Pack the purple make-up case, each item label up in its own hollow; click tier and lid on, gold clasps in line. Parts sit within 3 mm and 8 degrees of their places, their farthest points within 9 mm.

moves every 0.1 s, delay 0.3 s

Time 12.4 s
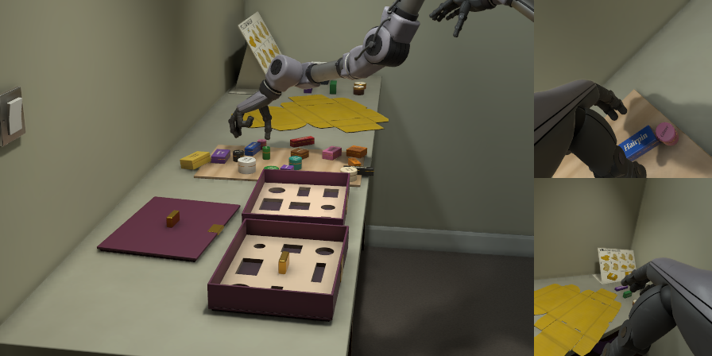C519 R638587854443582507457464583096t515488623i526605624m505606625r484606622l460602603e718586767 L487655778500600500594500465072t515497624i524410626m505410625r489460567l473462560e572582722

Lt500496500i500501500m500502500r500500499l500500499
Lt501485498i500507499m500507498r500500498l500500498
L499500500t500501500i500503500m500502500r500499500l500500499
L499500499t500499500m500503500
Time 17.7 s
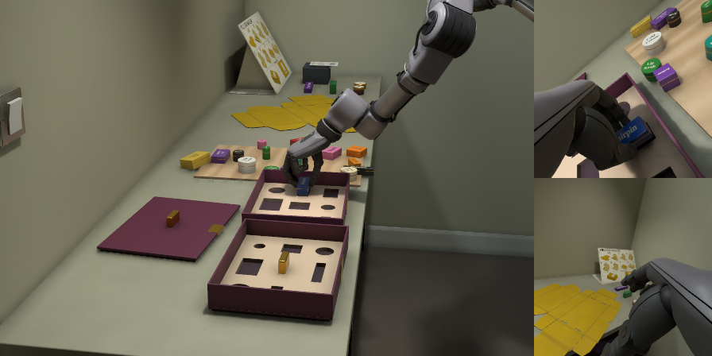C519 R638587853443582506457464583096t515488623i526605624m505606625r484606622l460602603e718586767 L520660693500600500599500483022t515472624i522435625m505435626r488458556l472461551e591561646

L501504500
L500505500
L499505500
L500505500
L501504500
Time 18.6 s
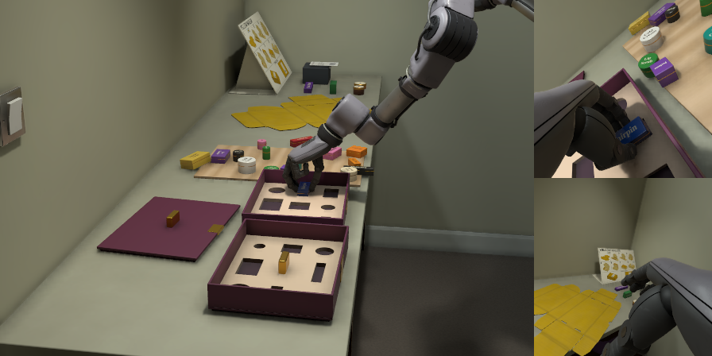C519 R638587853443582507457464583096t515488623i526605624m505606625r484606622l460602603e718586767 L521663693499600499599501483022t515472624i522435625m505435626r488458556l472461551e593564648

Lt500501500i500499500m500499500r500501500l500501500
L500500500r500501500l500501501
Li500499500m500499500
Lt500501500i500499500m500499500
Lt500503500i500497500m500497500
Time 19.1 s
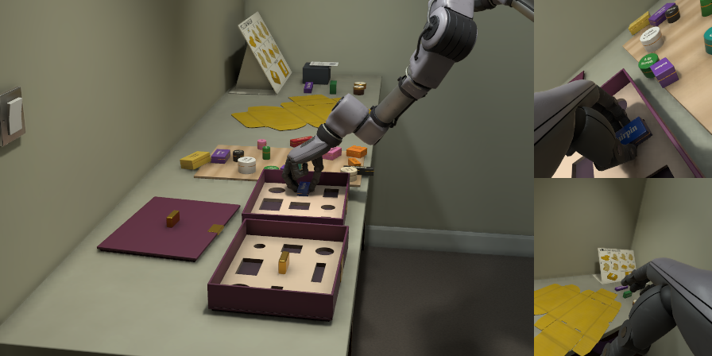C519 R638587853443582506457464583096t515488623i526605624m505606625r484606622l460602603e718586767 L520663693499600499599501483023t514473624i522434625m505434626r488458556l472460551e593564648

Lt500506500i501495500m500494500r500501503l500501502
Lt501507500r500501505l500501504
L500499500m500497500r500502506l500501505
L501492500t501502500r500501506l500501505
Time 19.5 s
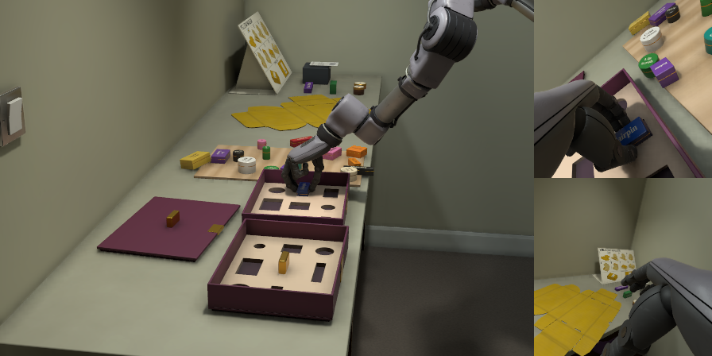C519 R638587853443582506457464583096t515488623i526605624m505606625r484606622l460602603e718586767 L520663693499600499599501483028t514475624i522432625m505432626r488459556l472461552e593564648

L500484501t500498500m500501499r500500505
L499476503500501501500l500500502
L500471510500502500500i500501500l500500501
L501475526500506500500r500500501l500500501
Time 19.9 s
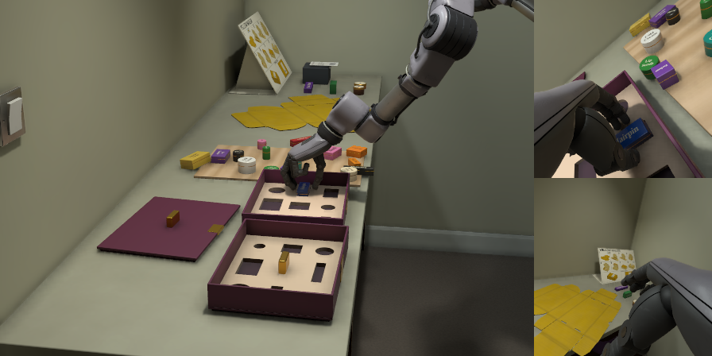C519 R638587854443582506457464583096t515488623i526605624m505606625r484606622l460602603e718586767 L521661693499600499599501483037t515480624i523428625m505428626r489461563l473462558e592563647

L501485543500510500500
L502493554500512500500
L502498555500512500500
L502499555500512500500
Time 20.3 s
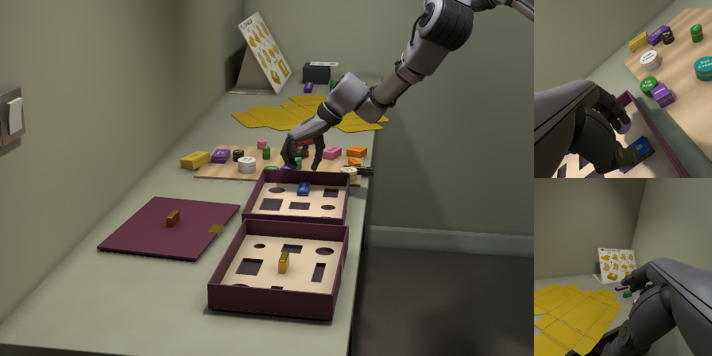C519 R638587853443582506457464583096t515488623i526605624m505606625r484606622l460602603e718586767 L520650700498600499597501477034t515478624i523429625m505429625r489460566l473463559e589557643

L502500555500512500500
L501500556500513500500
L501500556500513499500
L501499555500513499500
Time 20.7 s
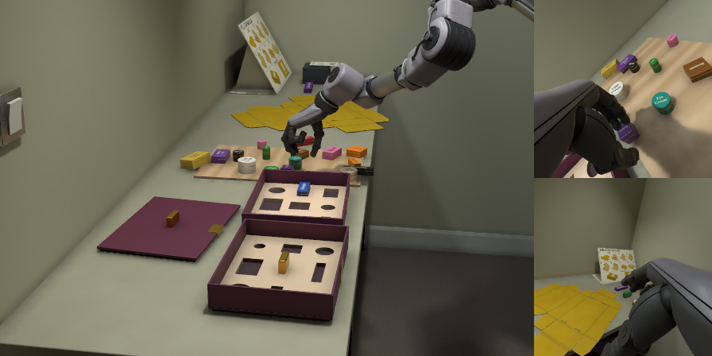C519 R638587853443582507457464583096t515488623i526605624m505606625r484606622l460602603e718586767 L522649724498600499592501460034t515478624i523429625m505429625r489460566l473463559e594570655

L502500554500512500500
L502500554500512500500
L502500555501513500500
L501499555501513500500
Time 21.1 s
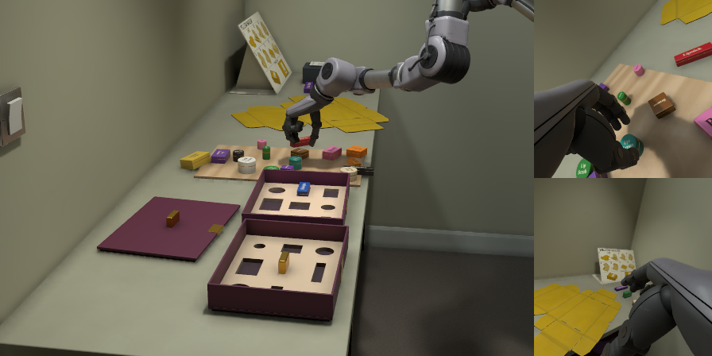C519 R638587854443582507457464583096t515488623i526605624m505606625r484606622l460602603e718586767 L522649748499600500583500444034t515478624i523429625m505429625r489460566l473463559e597582674

L502500553500512500500
L502500554500512500500
L502500554500512499500
L501502551500511499500
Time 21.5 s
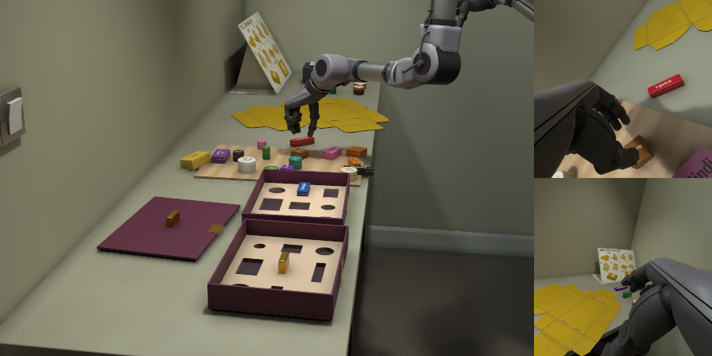C519 R638587853443582507457464583096t515488623i526605624m505606625r484606622l460602603e718586767 L523649772499600500571501429034t515478624i523429625m505429625r489460566l473463559e597588695

L501505544500510500500
L501510533501508500500
L501515524501505500500
L500516512
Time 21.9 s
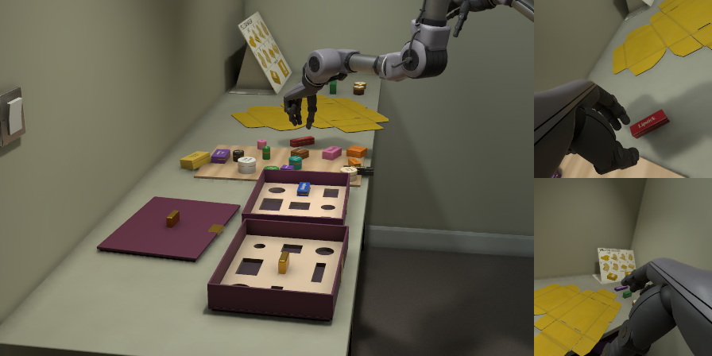C519 R638587854443582507457464583096t515488623i526605624m505606625r484606622l460602603e718586767 L524650794500600500558500418034t515478624i523429625m505429625r489460566l473463559e594588716

L501514504500501500500
L500509499
hold
hold
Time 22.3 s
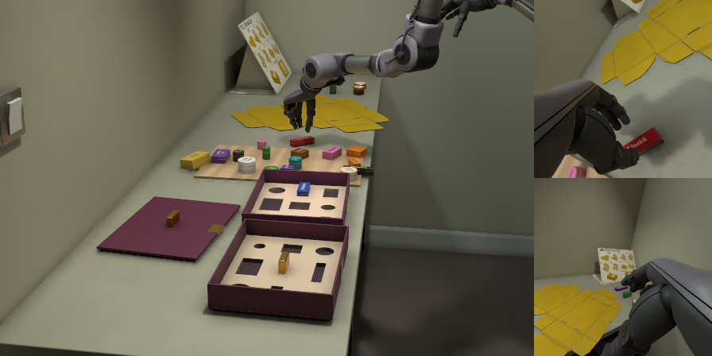C519 R638587854443582507457464583096t515488623i526605624m505606625r484606622l460602603e718586767 L525656803500600500552500415034t515478624i523429625m505429625r489460566l473463559e591586727

hold
L500506500
L499511500500501500500
L499513500
L500513499t500498500i500501500m500501500
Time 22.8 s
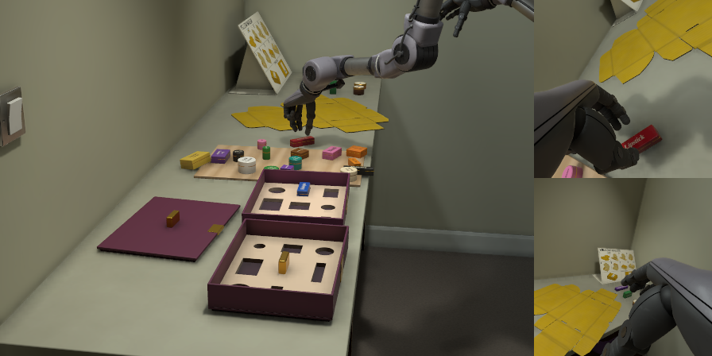C519 R638587853443582506457464583096t515488623i526605624m505606625r484606622l460602603e718586767 L525658803500600500552500414034t515478624i523429625m505429625r489460566l473463559e591586727

L501510499t500495500i500505500m500504500
L500506500t500492500i499508500m500508500
Lt500490500i499510500m500510500
Lt500497500i500501500m500501500
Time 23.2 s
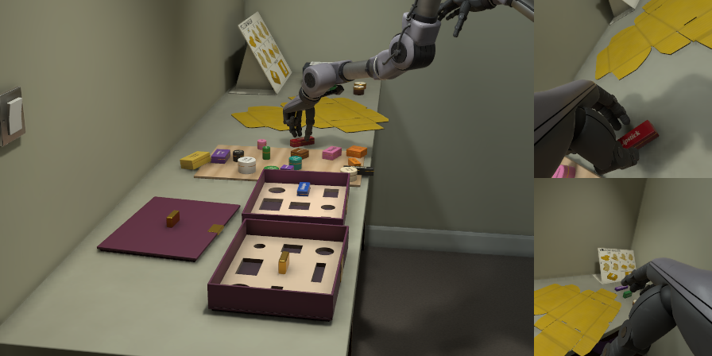C519 R638587854443582507457464583096t515488623i526605624m505606625r484606622l460602603e718586767 L524663803500600500551500414034t515478624i523429625m505429625r489460566l473463559e589586729

L500500500t500493498i500503499m500502499r500500498l500500499
Lt501489496i500504498m500503498r500500497l500500497
Lt501488496i499507498m500505498
Lt501490497m500506498r500500497
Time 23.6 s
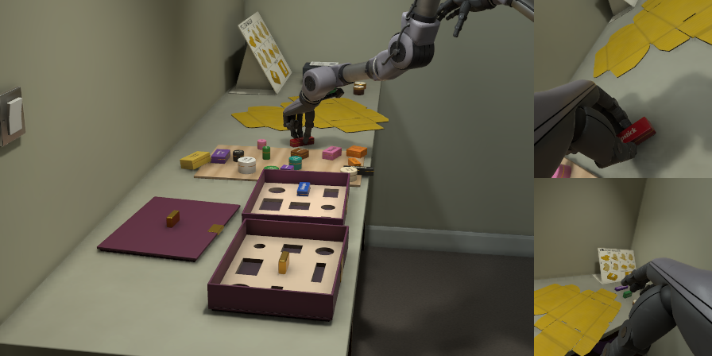C519 R638587854443582506457464583096t515488623i526605624m505606625r484606622l460602603e718586767 L524664803500600500551500414019t515471625i522437626m505437625r489460566l473463559e589585729

L500499500r500500497l500500498
L500492500l500500498
L500483500r500500497l500500498
L500473500l500500498
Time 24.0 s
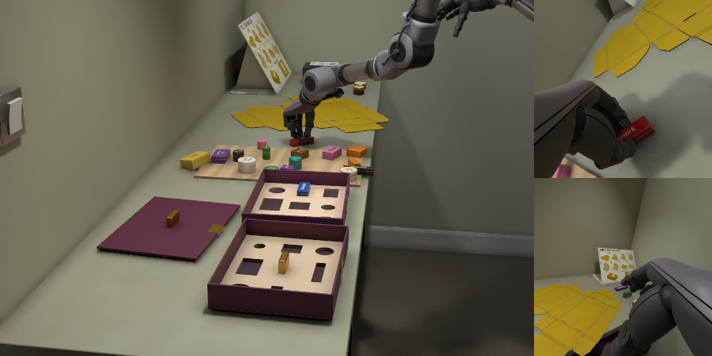C519 R638587853443582506457464583096t515488623i526605624m505606625r484606622l460602603e718586767 L524664803500600500551500414017t515468623i522436625m505436625r489460563l473463557e589585729

L500466498r500499497l500499498
L498464485500497500500
L495468469499493500500
L494481455499490500500r500499499l500499498
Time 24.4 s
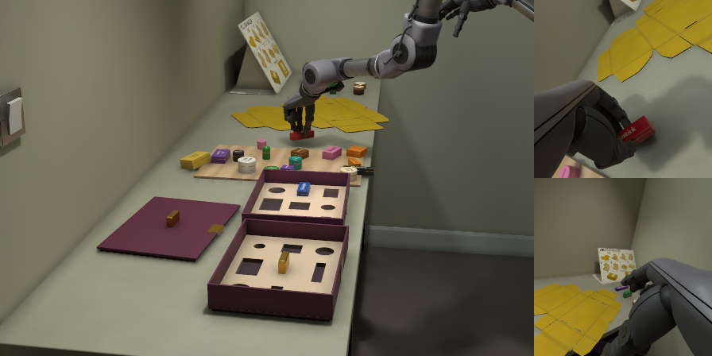C519 R638587853443582506457464583096t515488623i526605624m505606625r484606622l460602603e718586767 L524658803500600500551500414017t515468624i522437625m505436624r489460559l473463554e590586727

L492491447500489500500
L491498443500488499500
L491500443499487499500r500499499l500499499
L492501445499488500500
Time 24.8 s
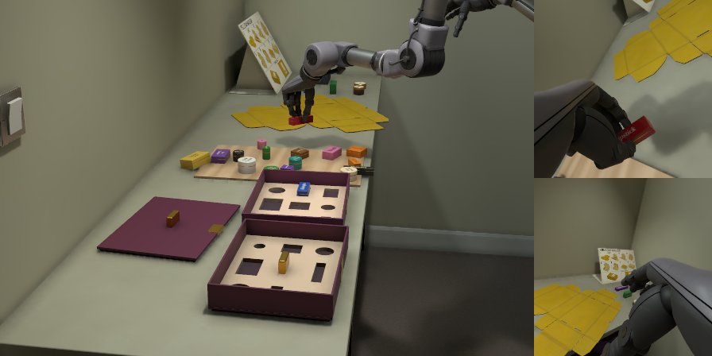C519 R638587854443582506457464583096t515488623i526605624m505606625r484606622l460602603e718586767 L523645792499600500558500419017t515468624i522437625m505436624r488459557l473461553e593588715

L492501444499488500500
L491501444499488499500
L491500443499487499500
L491500444499487499500
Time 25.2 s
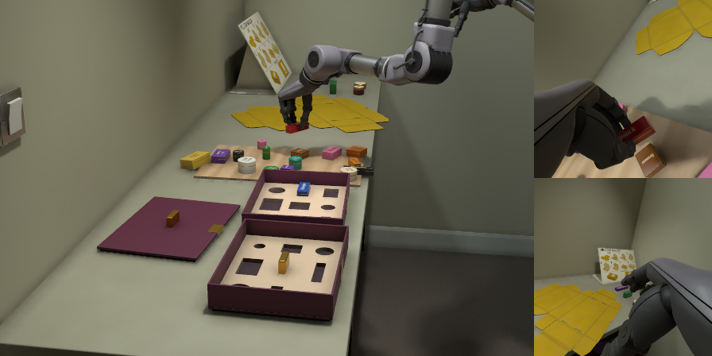C519 R638587854443582506457464583096t515488623i526605624m505606625r484606622l460602603e718586767 L519644767500600499572499431017t515468624i522437625m505436624r488458556l472460551e592587692

L492500444499488499500
L492500446500488500500
L492500445500488500500
L492501444499487499500
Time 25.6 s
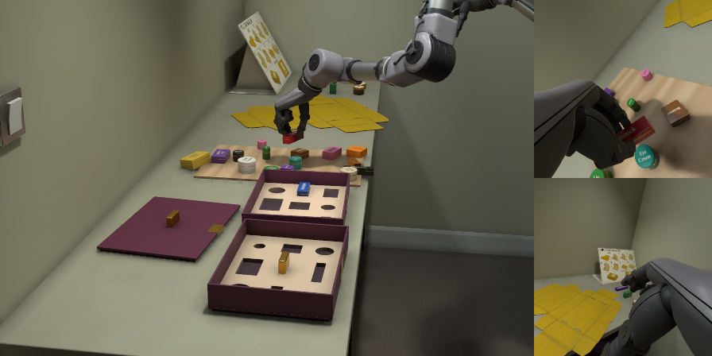C519 R638587853443582506457464583096t515488623i526605624m505606625r484606622l460602603e718586767 L515644743502600498584497446017t515468624i522437625m505436624r488457556l472460551e588579670

L491500443499487499500
L491500446500488500500
L492500447500488500500
L493500454500490499500
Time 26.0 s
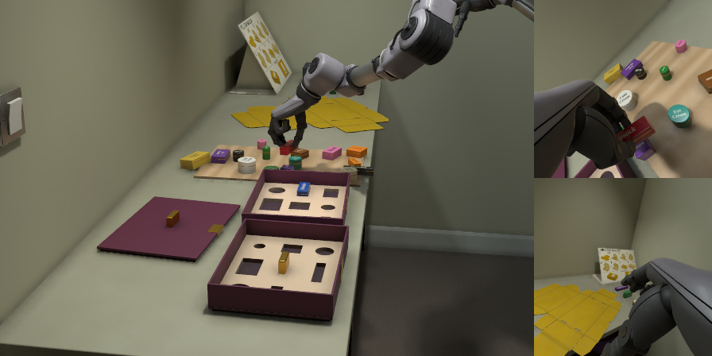C519 R638587853443582506457464583096t515488623i526605624m505606625r484606622l460602603e718586767 L511644719503600498592496462017t515468624i522437625m505436624r488457556l472460551e581564652

L494500462500491499500
L496500470500493500500
L497500477500495500500
L498500487500497500500
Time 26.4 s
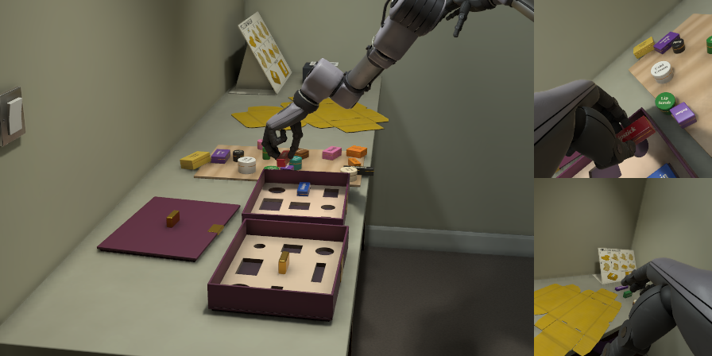C519 R638587853443582506457464583096t515488623i526605624m505606625r484606622l460602603e718586767 L508644696504600499597496478017t515468624i522437625m505436624r488457556l472460551e573547641

hold
hold
hold
B499500500
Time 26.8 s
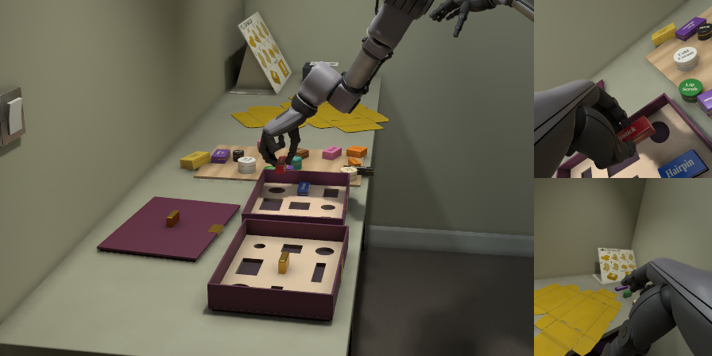C519 R638587853443582506457464583096t515488623i526605624m505606625r484606622l460602603e718586767 L506644686504600499599496485017t515468624i522437625m505436624r488457556l472460551e569540638

B492501500
B480503500
B465505500
B453507500
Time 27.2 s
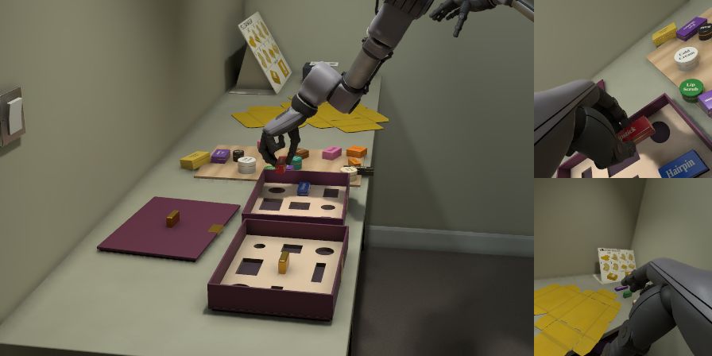C519 R638587853443582507457464583096t515488623i526605624m505606625r484606622l460602603e718586767 L506644686504600499599496486017t515468624i522437625m505436624r488457556l472460551e569540638

B445508500
B442508500
B440508500
B443507500
